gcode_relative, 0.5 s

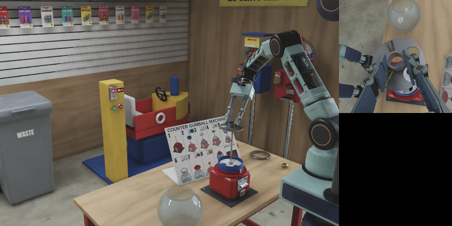R 483 -40 1109, -20 64 -74, 96 30 0, 32. Base. Camera -409 1074 1604, 73 -61 -31, -64 -77 0

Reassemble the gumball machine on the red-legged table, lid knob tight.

G91 G1 X2.1 Y-9.1 Z-103.9 A-0.3 B0.2 C0.0 S22.1
